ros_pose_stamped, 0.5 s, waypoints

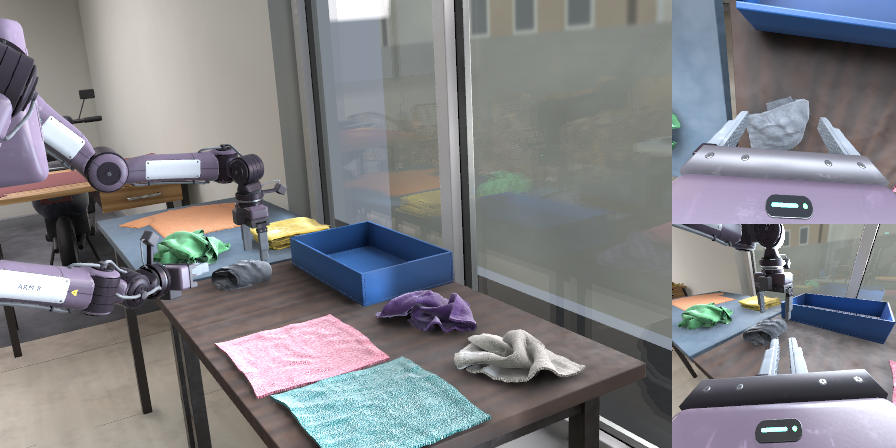R 401 24 117, 82 55 -14, 57 -82 7, 13. L 594 194 76, 0 1 -100, 1 -100 -1, 101. Base. Camera 46 -1353 544, 44 87 -25, 88 -47 -8
right_pose: {position: {x: 0.4009, y: 0.0239, z: 0.1168}, orientation: {x: -0.713, y: -0.246, z: -0.634, w: 0.170}}
right_gripper: {position: 0.0128}
left_pose: {position: {x: 0.5939, y: 0.1941, z: 0.0761}, orientation: {x: -1.000, y: -0.005, z: 0.001, w: 0.006}}
left_gripper: {position: 0.1006}
base: {forward: 0.0000, left: 0.0000, turn_left: 0.000}

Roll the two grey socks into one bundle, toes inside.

right_pose: {position: {x: 0.4008, y: 0.0240, z: 0.1168}, orientation: {x: -0.713, y: -0.247, z: -0.634, w: 0.169}}
left_pose: {position: {x: 0.5949, y: 0.1941, z: 0.0178}, orientation: {x: -1.000, y: -0.009, z: 0.000, w: -0.001}}
base: {forward: 0.0000, left: -0.0001, turn_left: 0.000}
